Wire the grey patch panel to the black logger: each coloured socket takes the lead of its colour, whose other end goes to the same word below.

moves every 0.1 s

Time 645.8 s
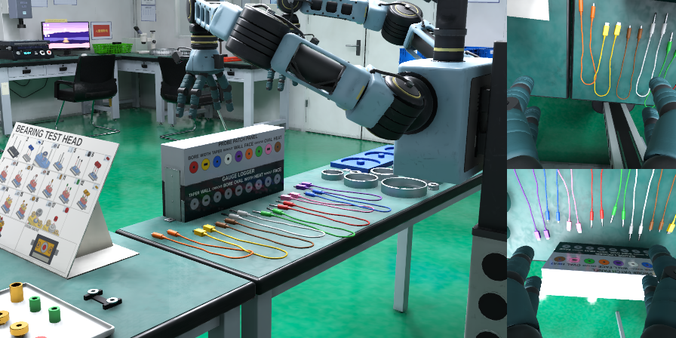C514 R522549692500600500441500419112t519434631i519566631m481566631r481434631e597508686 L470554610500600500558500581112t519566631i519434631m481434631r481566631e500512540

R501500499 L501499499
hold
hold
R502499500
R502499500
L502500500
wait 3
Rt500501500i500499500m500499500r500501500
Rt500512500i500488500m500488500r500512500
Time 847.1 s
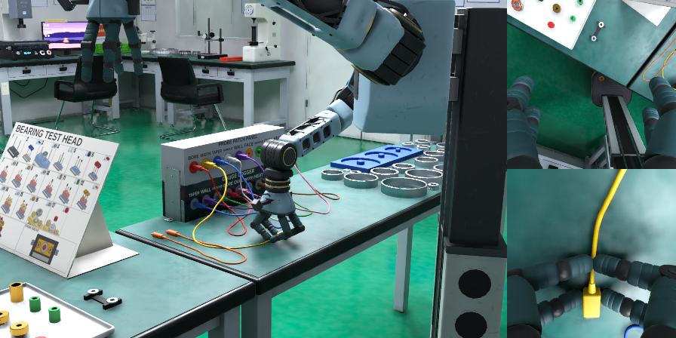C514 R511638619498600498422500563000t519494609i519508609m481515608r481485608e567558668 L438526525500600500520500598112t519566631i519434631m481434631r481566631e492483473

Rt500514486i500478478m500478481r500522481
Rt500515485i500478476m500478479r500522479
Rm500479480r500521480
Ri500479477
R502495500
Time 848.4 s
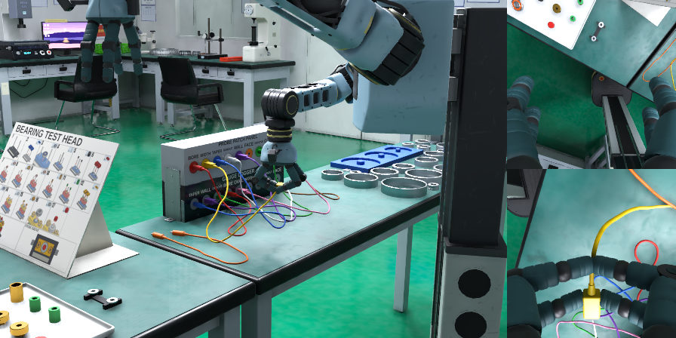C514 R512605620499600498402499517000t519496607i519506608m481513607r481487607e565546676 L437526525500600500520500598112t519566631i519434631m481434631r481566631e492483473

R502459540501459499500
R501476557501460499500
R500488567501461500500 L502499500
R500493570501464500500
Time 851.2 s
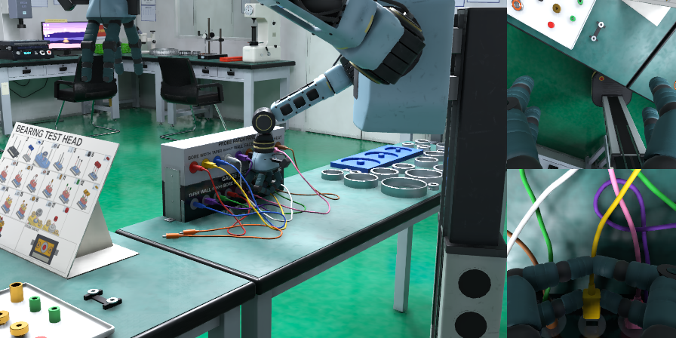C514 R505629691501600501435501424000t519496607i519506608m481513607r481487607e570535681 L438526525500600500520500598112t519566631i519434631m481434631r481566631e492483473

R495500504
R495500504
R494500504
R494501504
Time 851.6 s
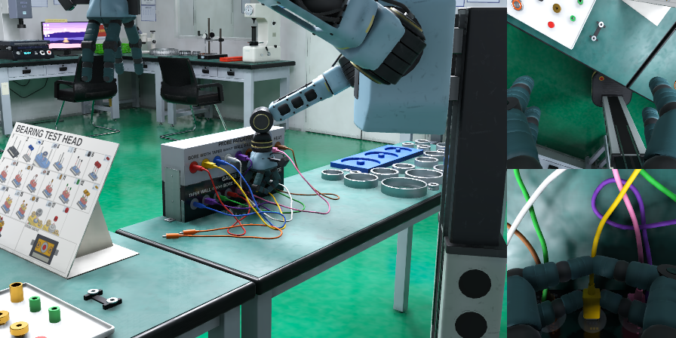C514 R504629692501600501435501424000t519496607i519506608m481513607r481487607e569536680 L438526525500600500520500598112t519566631i519434631m481434631r481566631e492483473

R493501505
R493501506
R492501507499500499500
R492501507
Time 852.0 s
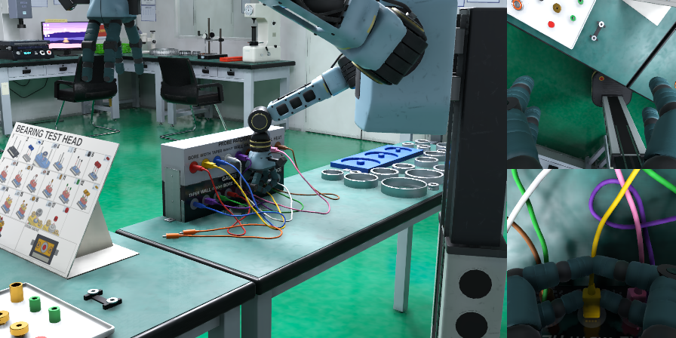C514 R503629693501600501435502424000t519496607i519506608m481513607r481487607e568537680 L438525525500600500520500598112t519566631i519434631m481434631r481566631e492483473

R492501507
R491501508
hold
R499502502499500500500
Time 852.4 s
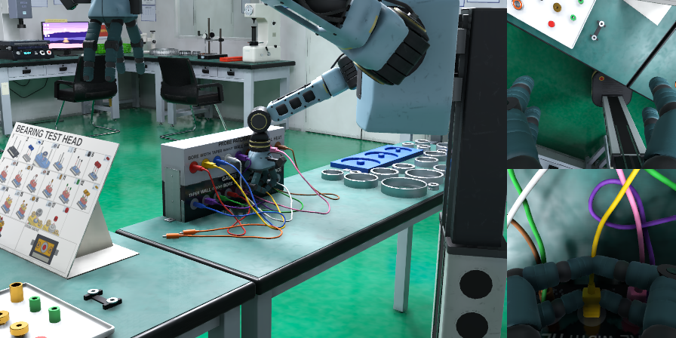C514 R503629693500600502435502424000t519496607i519506608m481513607r481487607e567538679 L439525524500600500521500598112t519566631i519434631m481434631r481566631e492483473

R499502501499500499500
hold
hold
R498501502
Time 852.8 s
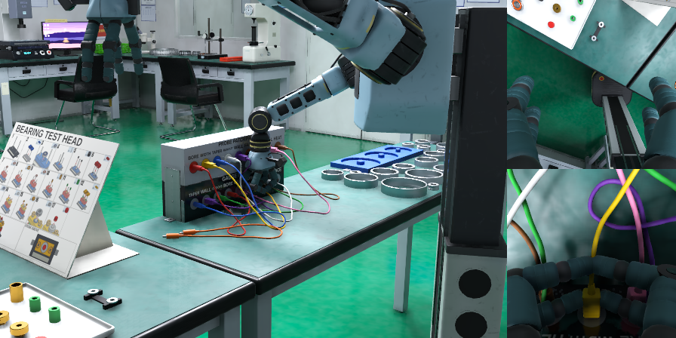C514 R503629693500600502435502424000t519496607i519506608m481513607r481487607e568537680 L438526525500600500520500598112t519566631i519434631m481434631r481566631e492483473

hold
Rt500513487i500480478m500479481r500521481
R498501501498500498500t500507493i500487486m500485488r500515488
Rt500494499i500501497m500496498r500504498
Rt500486502i500511501m500505502r500495502
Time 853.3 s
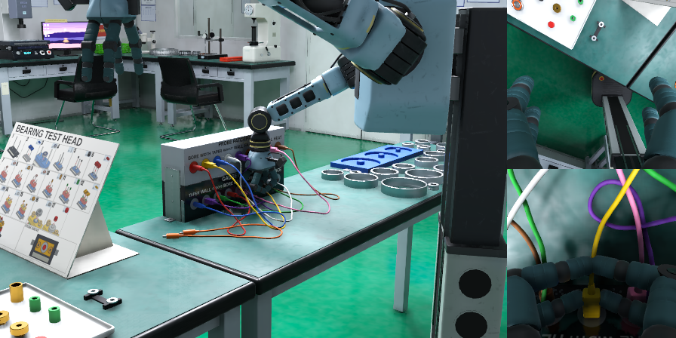C514 R503629693501600502435502424000t519495606i519506607m481513607r481486607e568537680 L438526525500600500520500598112t519566631i519434631m481434631r481566631e492483473

R499501501t500485502i500513501m500506502r500495502
Ri500514502m500506502r500495502
R503501497t500496501i500507501m500505502r500496502
R513498488t500500501i500502501m500505503
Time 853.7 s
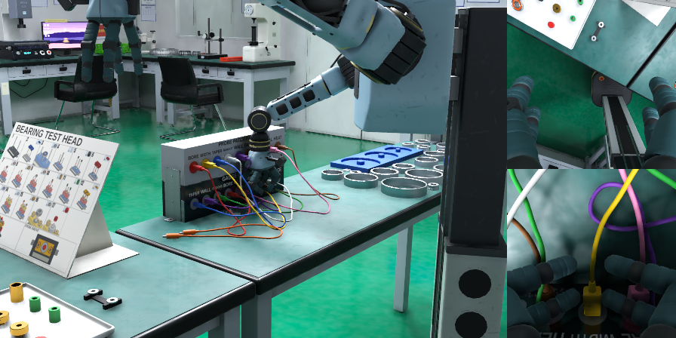C514 R503629693500600502435501424023t519480609i519520609m481517607r481481609e568537680 L438526525500600500520500598112t519566631i519434631m481434631r481566631e492483473

R523491479i500499500m500505503
R527474476t500501500
R524455479499499499500i500499500r500501500
R516440486499497500500m500500501
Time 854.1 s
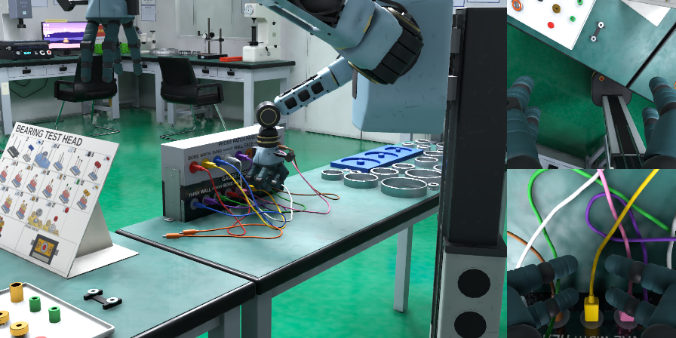C514 R509623687501600501435502424022t519481609i519519609m481521610r481480610e575528682 L437526526500600500520500598112t519566631i519434631m481434631r481566631e492483473

R507434490499494499500m500499500r500502499
R497434488499491499500m500498499
R486440481498489499500m500498499
R474455469498487500500m500498499
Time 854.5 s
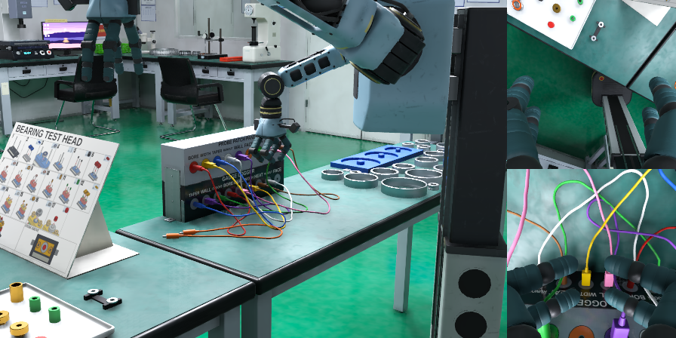C514 R509602684501600501441501419021t519481609i519519609m481520610r481481609e579517683 L438526525500600500520500598112t519566631i519434631m481434631r481566631e492483473

R464472458499487500500
R458486451499486500500
R455494448499486500500
R454497447499485500500
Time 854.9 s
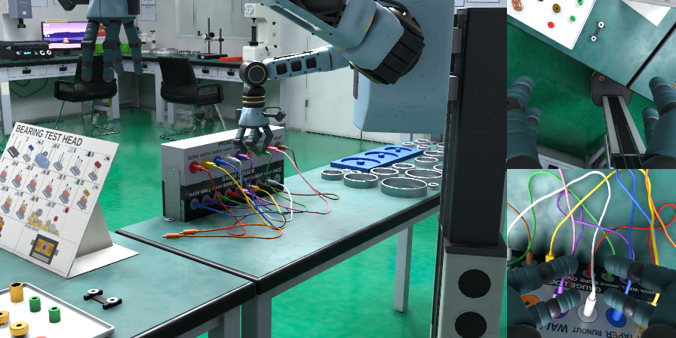C514 R496595670501600499454500411021t519481609i519519609m481519609r481481609e570528683 L438526525500600500520500598112t519566631i519434631m481434631r481566631e492483473

R454499447499485500500
R454499447500484501500e447531479
R454499448500484501500
R454501448500484501500
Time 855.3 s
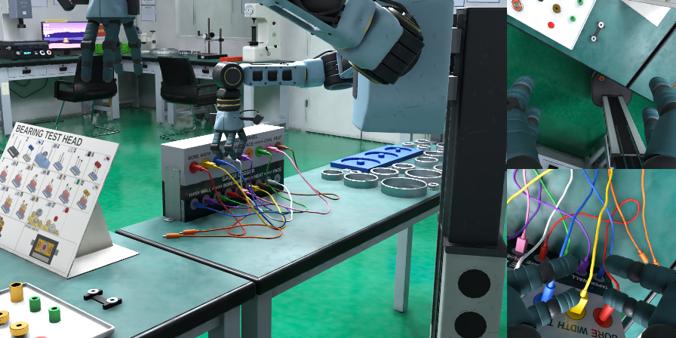C514 R481595653502600499471499404021t519481609i519519609m481519609r481481609e553539676 L437526525500600500520500598112t519566631i519434631m481434631r481566631e492483473

R455506449499485501500
R458517451499486501500
R462528455499486501500
R467539459500487501500
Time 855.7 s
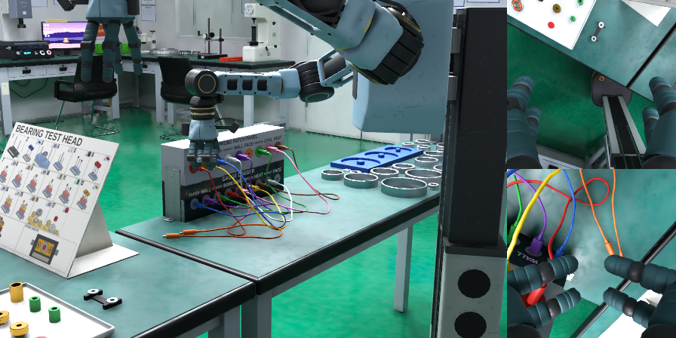C514 R466599637502600498488498401021t519481609i519519609m481519609r481481609e536545665 L437526525500600500520500598112t519566631i519434631m481434631r481566631e493483473

R471547464500487501500
R475551469500489501500
R480551475500490501500
R488546484500493502500
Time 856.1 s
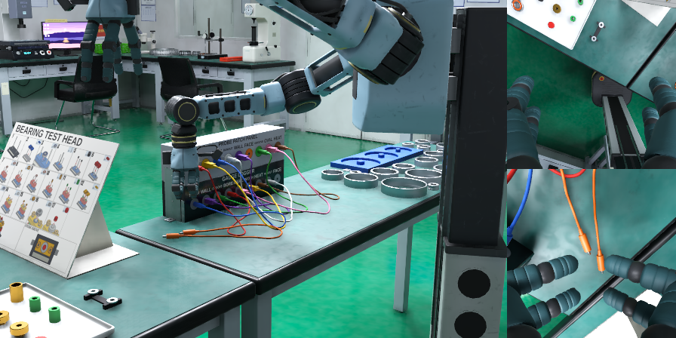C514 R456615625503600498501498400021t519481609i519519609m481519609r481481609e527550652 L437526525500600500520500598112t519566631i519434631m481434631r481566631e493483473

R495538491500495502500
R500525497
hold
hold
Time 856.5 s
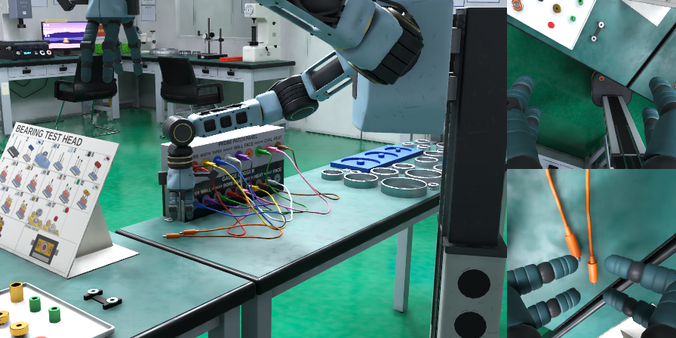C514 R455625623502600498506498400021t519481609i519519609m481519609r481481609e525553647 L437526525500600500520500598112t519566631i519434631m481434631r481566631e493483473

R501501501
hold
hold
R501501499
R502507496500501500500
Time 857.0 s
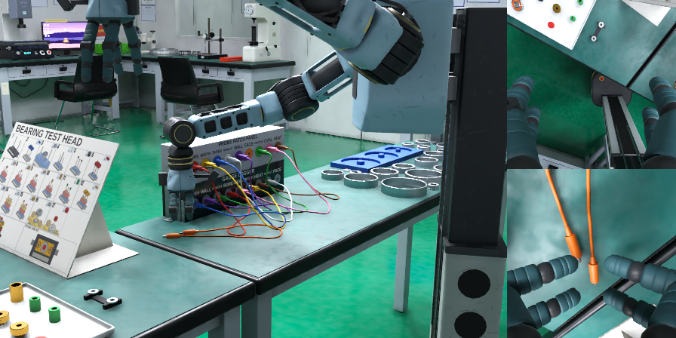C514 R454626623502600498506498400021t519481609i519519609m481519609r481481609e525553647 L437526525500600500520500598112t519566631i519434631m481434631r481566631e493483473

R502515493501502499500
R502522493501503499500
R501525495501503499500
R501524497501502500500
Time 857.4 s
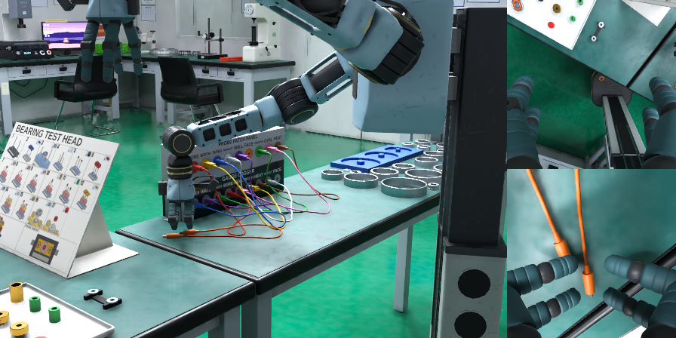C514 R455632621503600499503499400021t519481609i519519609m481519609r481481609e524555643 L437526525500600500520500598112t519566631i519434631m481434631r481566631e493483473

R501520499
R502514500
R502509499
R502504496
